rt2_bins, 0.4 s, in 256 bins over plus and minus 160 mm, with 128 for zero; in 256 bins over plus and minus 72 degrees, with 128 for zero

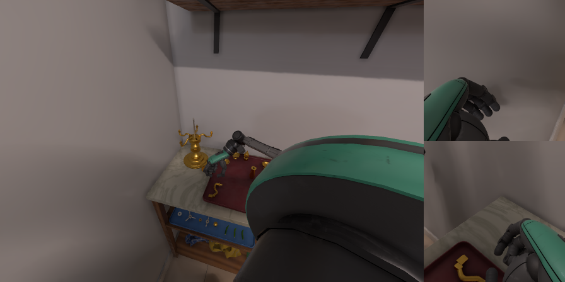R 372 -400 75, -21 31 -93, 69 72 8, 10, tips 17 29 107, 18 64 108, 7 44 74, -10 40 66, -21 39 60. L 268 230 -13, -3 4 -100, -100 5 3, 39, tips 15 -20 124, 21 -74 125, 4 -74 126, -12 -75 122, -28 -76 109. Base. Head -46 34. Camera 71 -64 602, 57 -59 -57, -72 -70 1

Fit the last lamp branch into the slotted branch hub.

0 126 126 104 114 122 155 228 128 128 128 128 128 128 128 128 128 128 128 128 128 128 128 128 128 128 128 128 128 152 128 128 128 128 128 128 128 128 128 128 128 128 128 128 128 128 128 128 128 128
